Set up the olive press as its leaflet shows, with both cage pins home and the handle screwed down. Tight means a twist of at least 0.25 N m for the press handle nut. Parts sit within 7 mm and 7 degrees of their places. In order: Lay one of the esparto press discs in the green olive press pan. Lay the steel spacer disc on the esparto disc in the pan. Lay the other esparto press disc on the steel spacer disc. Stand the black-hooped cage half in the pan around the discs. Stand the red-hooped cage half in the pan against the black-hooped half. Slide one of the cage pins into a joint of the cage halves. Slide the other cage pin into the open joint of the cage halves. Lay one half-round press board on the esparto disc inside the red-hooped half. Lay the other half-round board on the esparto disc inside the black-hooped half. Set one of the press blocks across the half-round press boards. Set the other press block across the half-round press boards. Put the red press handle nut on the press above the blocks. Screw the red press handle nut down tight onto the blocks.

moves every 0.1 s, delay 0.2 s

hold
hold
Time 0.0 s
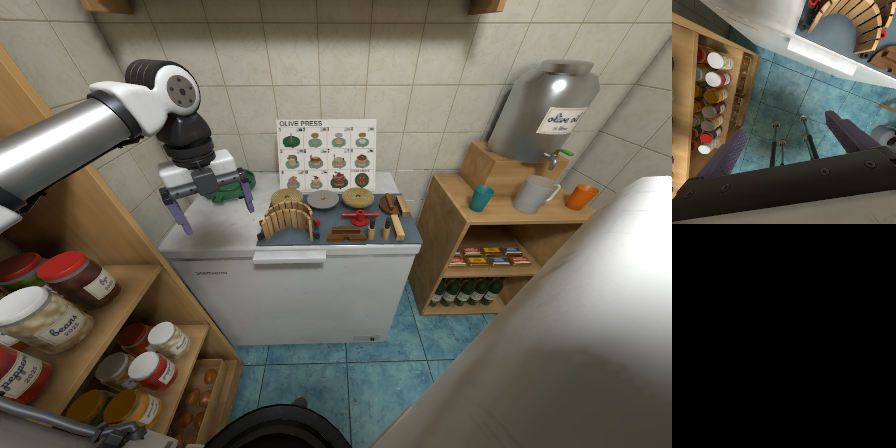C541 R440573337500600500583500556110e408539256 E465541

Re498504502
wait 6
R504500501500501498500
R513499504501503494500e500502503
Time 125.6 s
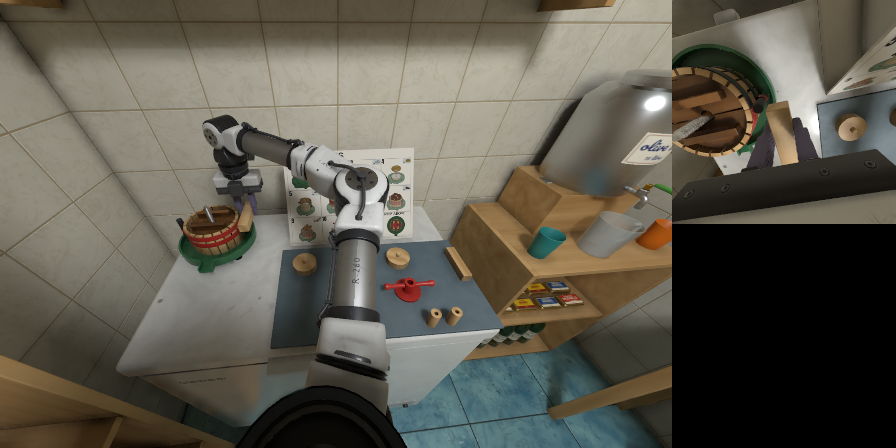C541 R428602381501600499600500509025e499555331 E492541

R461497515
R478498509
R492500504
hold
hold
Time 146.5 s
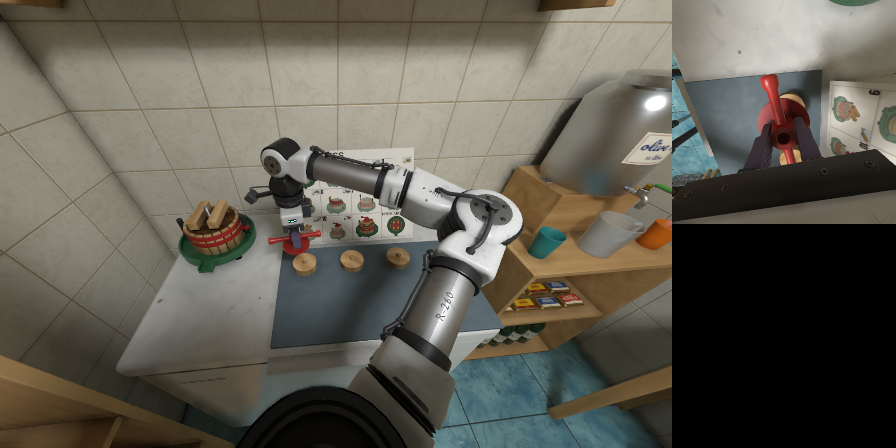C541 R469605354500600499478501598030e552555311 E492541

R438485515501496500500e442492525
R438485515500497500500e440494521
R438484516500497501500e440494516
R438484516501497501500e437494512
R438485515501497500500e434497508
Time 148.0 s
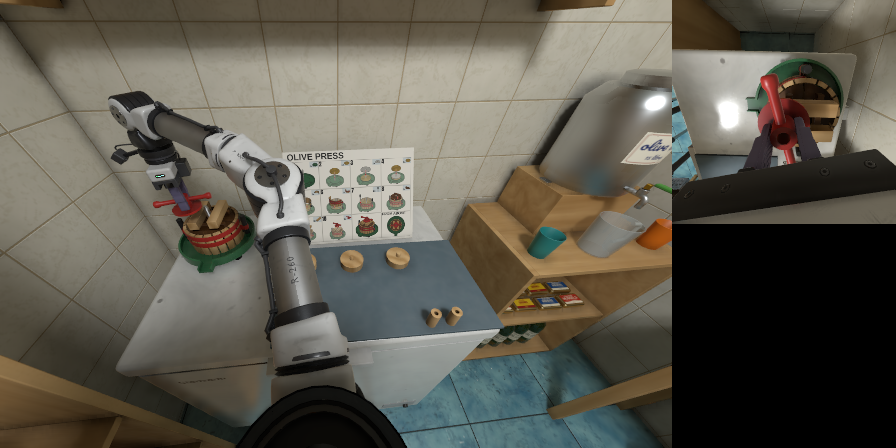C541 R398589372500600500467500594030e474550327 E492541

R512498524499498498500
R514500528
R511501524
R506503515
R502504506
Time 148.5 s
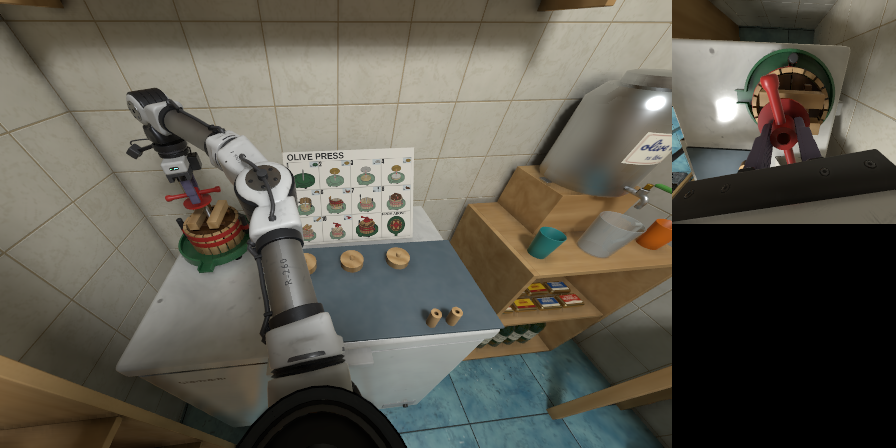C541 R402589381501600499465502594030e470552326 E492541

R500506501
R501507500
R501507500
R500507500
R500506499
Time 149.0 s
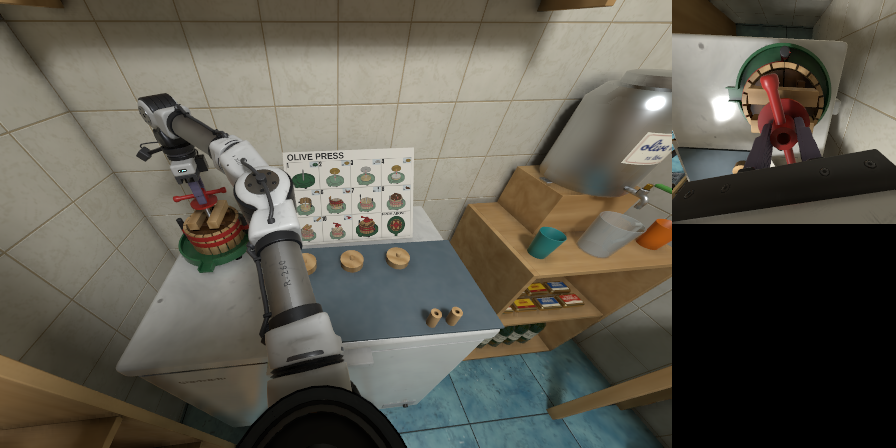C541 R403593383501600499465501594030e470554327 E492541

R500505499
hold
R500500500
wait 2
R500501500501523500500e503495499
R500501500501547500500
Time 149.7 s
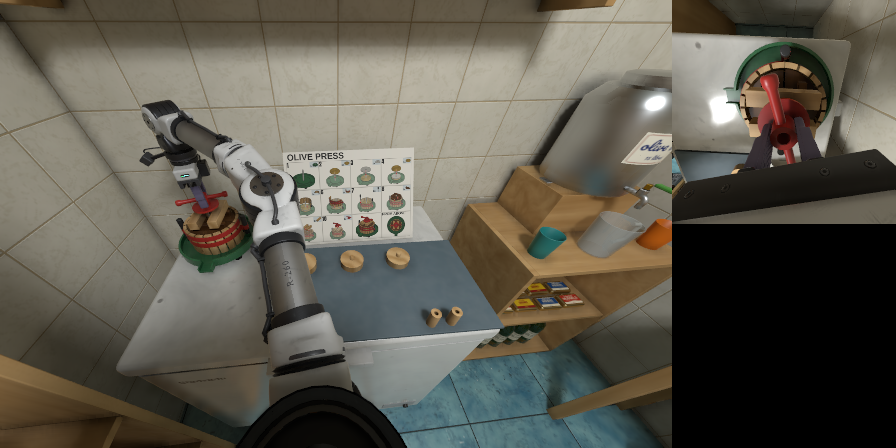C541 R403595383501600499465502594030e471555328 E492541

R501502502500559500500
R501502502499560500500e501499499
R501503502500560500500
R500503502500560500500
R500503503500560500500e500498499
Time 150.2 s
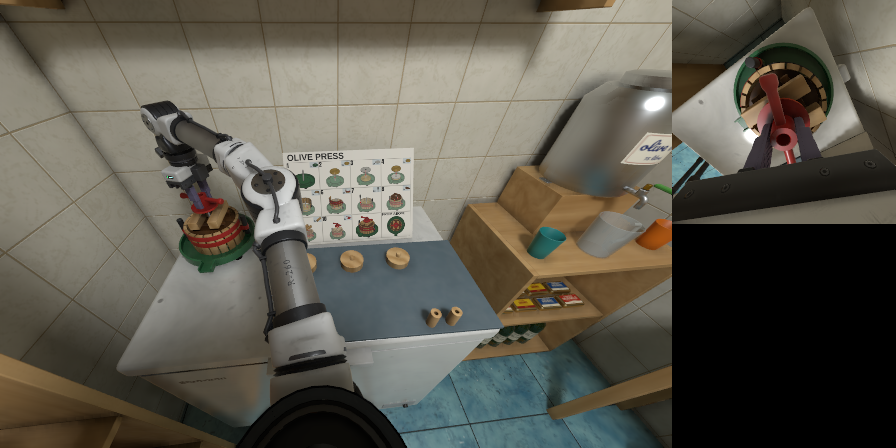C541 R403595382501600499545500589030e472553328 E492541

R500503503500561500500
R500503503500561500500
R501502503501556500500e502498500
R501499504501537500500
R501496504
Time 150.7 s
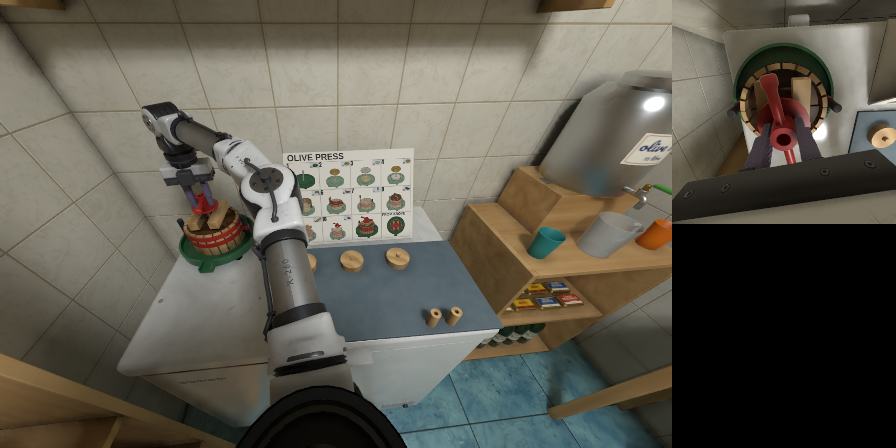C541 R402596382500600499599500516030e472553328 E492541

R501495504
hold
hold
R502496504501501500516
hold
hold
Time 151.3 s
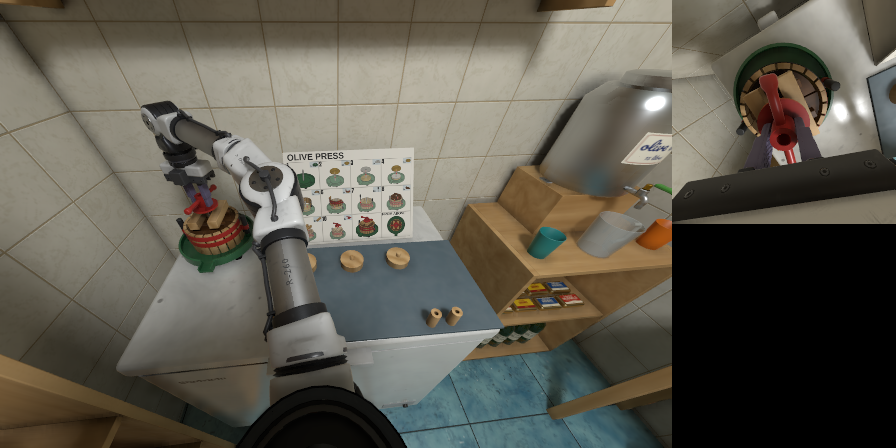C541 R402595382499600499599500484030e473552327 E492541

hold
hold
hold
hold
hold
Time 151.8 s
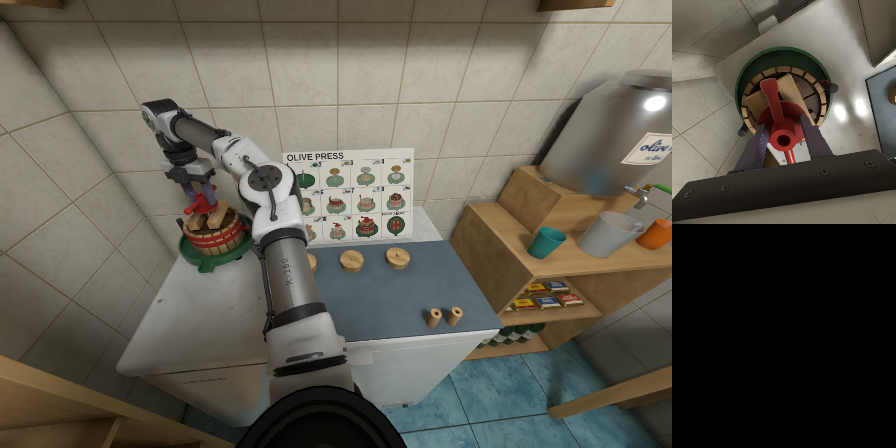C541 R402594383499600499599500483046e472551327 E492541

R500486500
R500473499500500501460
R504472496503500503460e512482497
R510483492505500505460
R516494488507500506500e554489506
R517501486508500508500e558499508
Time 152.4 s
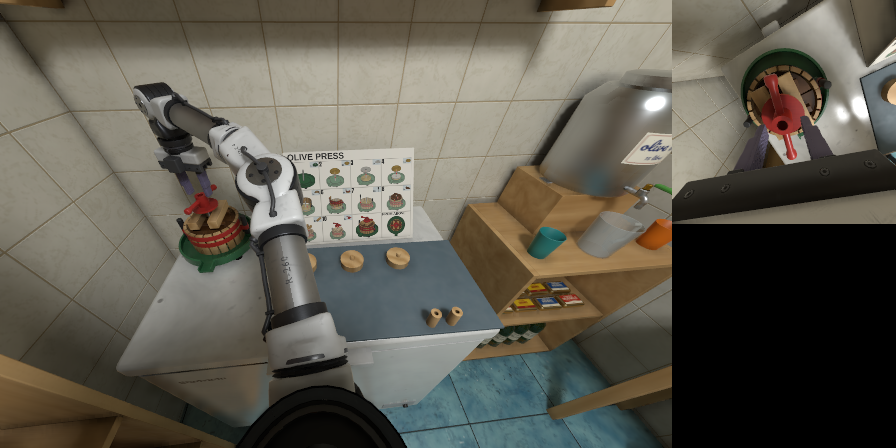C541 R404586382497600502599503483046e473548326 E492541

R513507488507500507500
R508512492504500505500
R503515496
R501516499500500500464
R498514497500500500500
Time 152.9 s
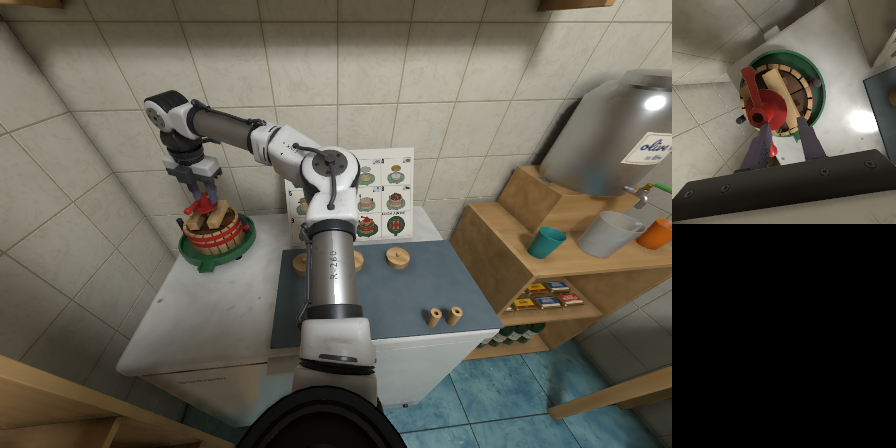C541 R410588376487598513597515484029e496546328 E492541

R495511495
R492506492
R490502492
R492500495
hold
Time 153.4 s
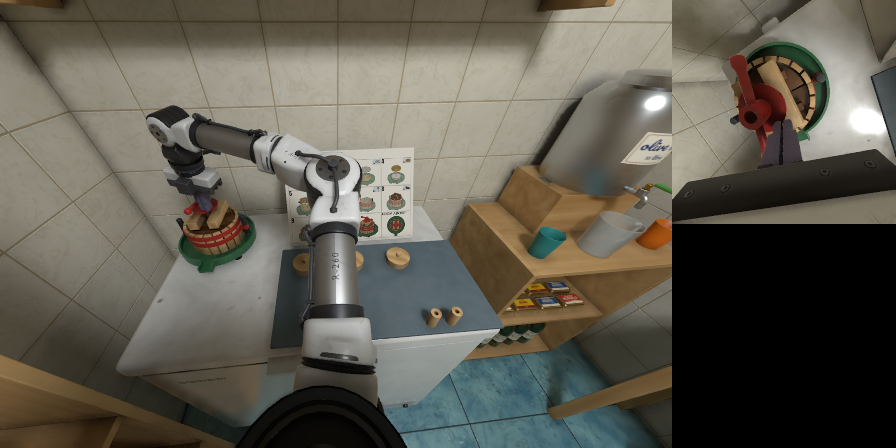C541 R407593374487598513597516484000e498548329 E492541

R500500500
hold
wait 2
R481500499
R463500501e462501498
R458501514e450504497
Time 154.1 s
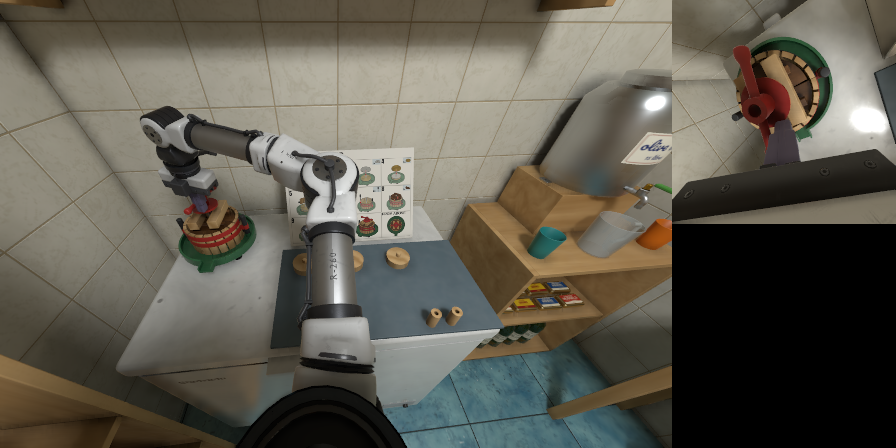C541 R406593373487598513597516484000e496548329 E492541

R467501530e449508495
R489501542
R508501544
R529501535
R541501519
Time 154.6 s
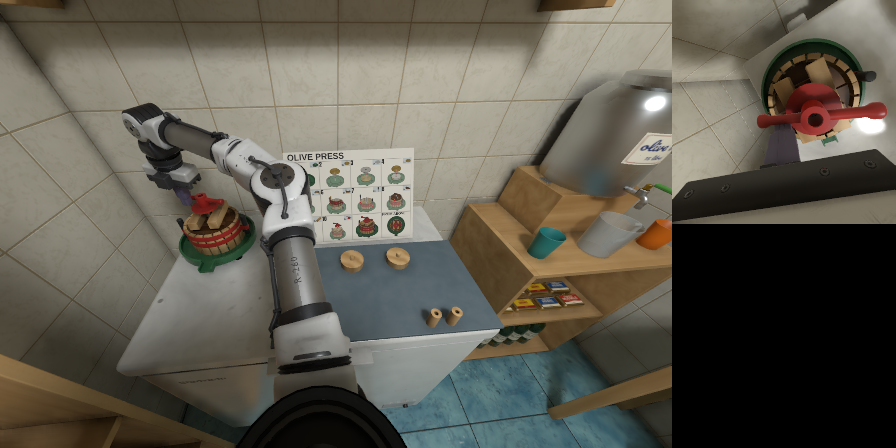C541 R392594385487598513598515484000e473553328 E492541

R545501497e556492507
R540501478
R523501462
R504500455
R481501458e501491497
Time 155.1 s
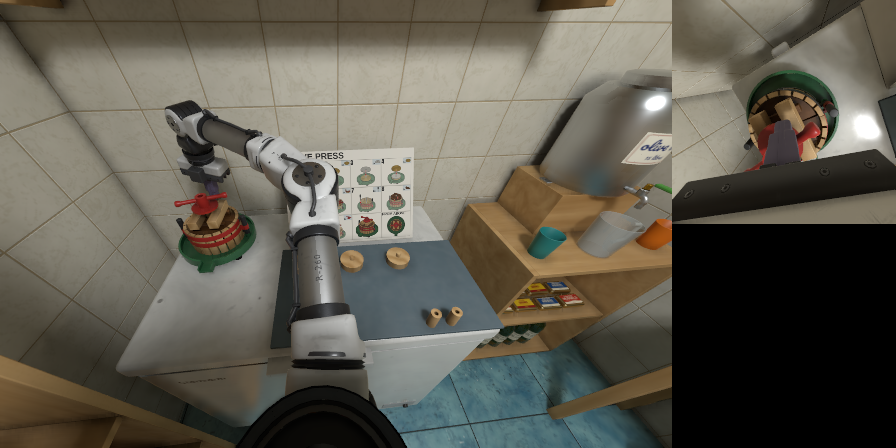C541 R411594386486598514597516484000e496550330 E492541

R465501470
R456500490
R457500511
R468501530
R484501542
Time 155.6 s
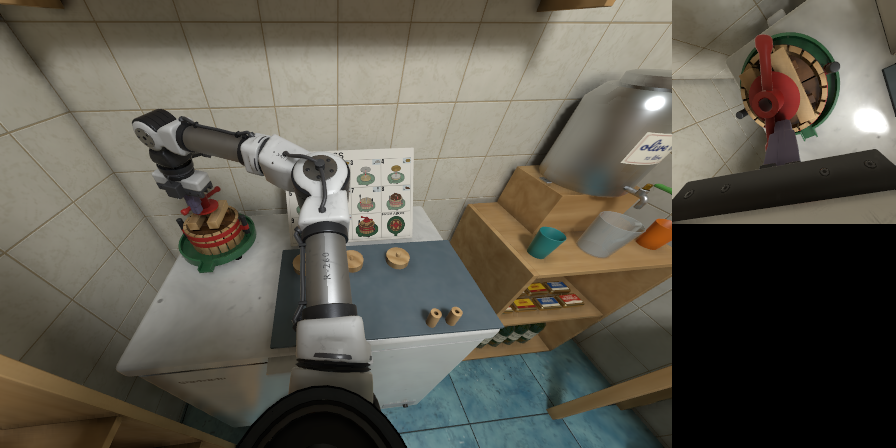C541 R398594373487598513597515484000e485550329 E492541

R507501544e478507497
R525501538e502502501
R540500521e533498506
R545501501e553495508
R540501480e560491504
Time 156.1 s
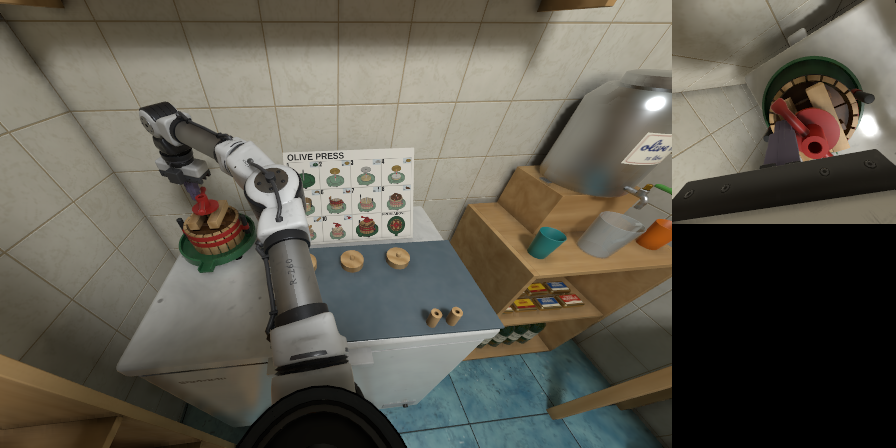C541 R396595390487598513598515484000e475553328 E492541

R528500464e552489500
R506500455e531490497
R486501456e505492498
R466501469e480497499
R456500487e461501499
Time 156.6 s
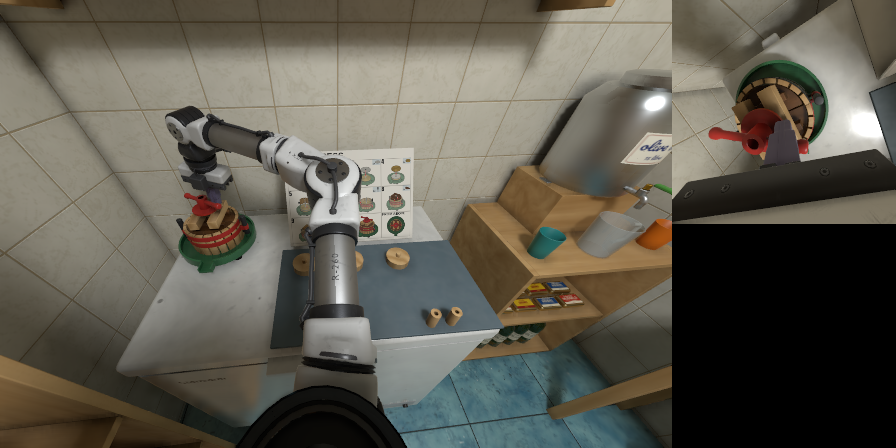C541 R410595378486598514597516484000e498549329 E492541

R456501509
R465501527
R484501541
R503501545
R524501538e501503501
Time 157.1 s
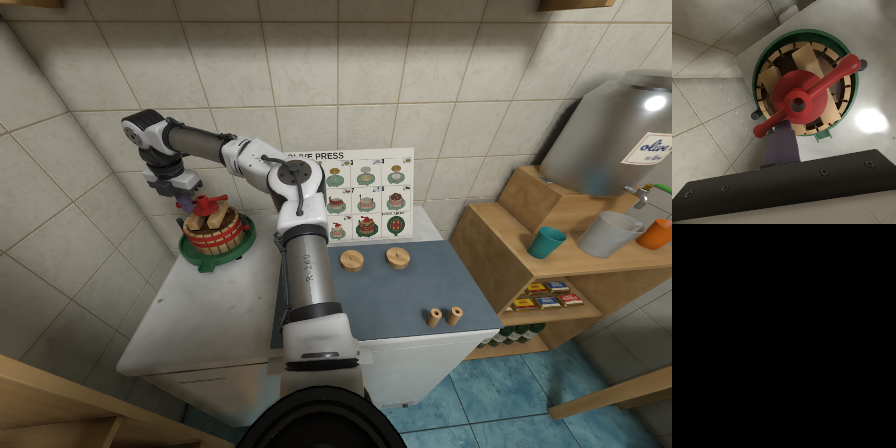C541 R392595379487598513598515484000e476552329 E492541

R538501524
R545501503
R542501484
R528501466e552489500
R510500455e535488497
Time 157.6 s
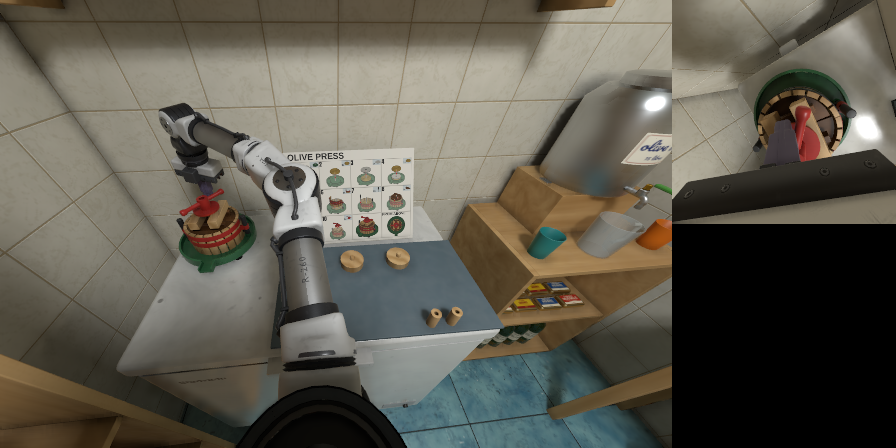C541 R404596391486598513597516484000e484553330 E492541

R487500456e509491497
R470500466e485494498
R457501486
R455501505
R464501525
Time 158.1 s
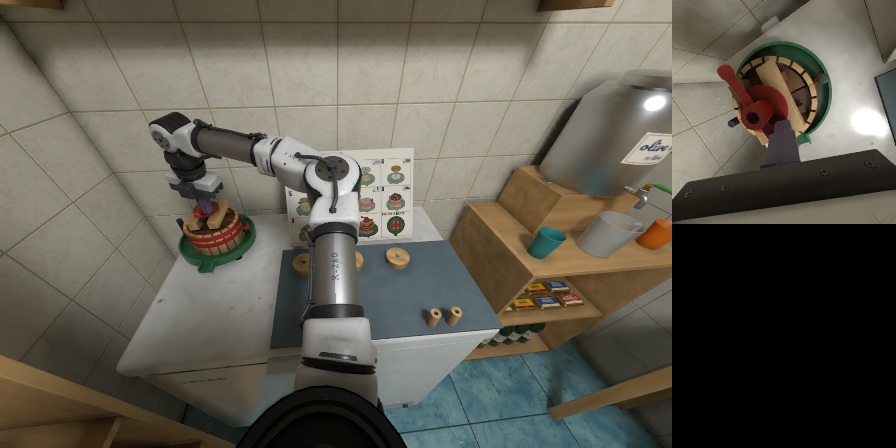C541 R404596373487598514597516484000e492549329 E492541

R479501539
R502501544
R520501540e494504500
R538501526501500500500
R545500508
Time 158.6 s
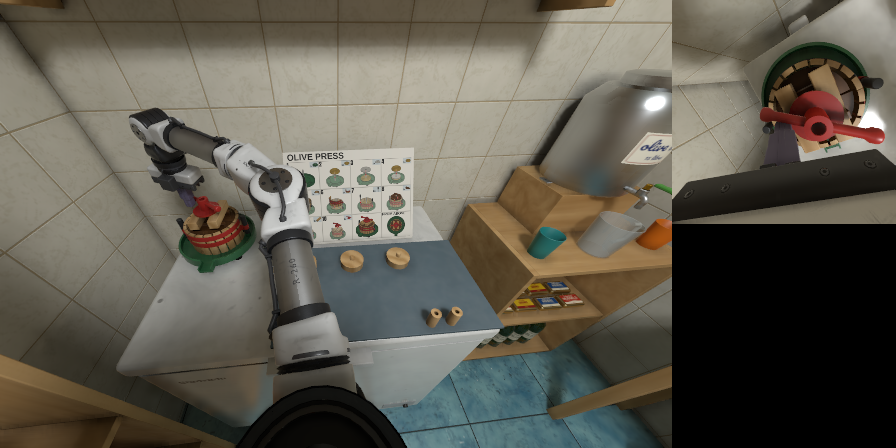C541 R392597385487598513598515484000e474554329 E492541

R542501485
R531501468e555488500
R511501457e536487497
R492500455e513490497
R471501466e486497499
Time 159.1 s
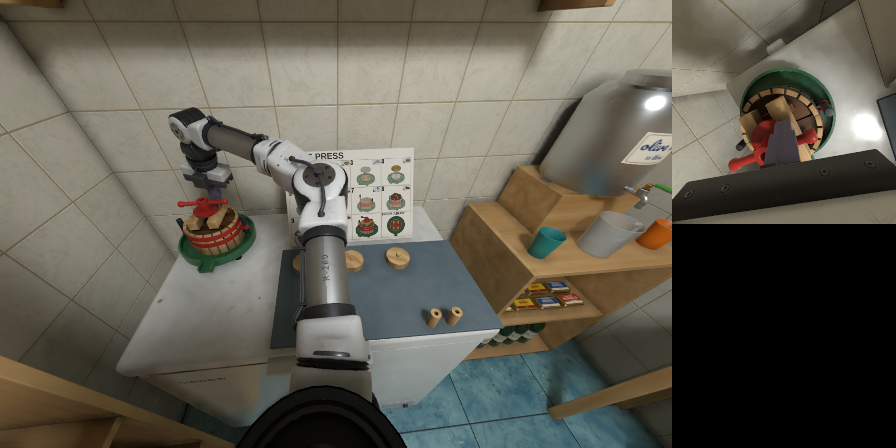C541 R410597386486598514597516484000e495552330 E492541

R462501482e469499499
R471501493e473500499
R487500497e489500499
Re499500500
hold
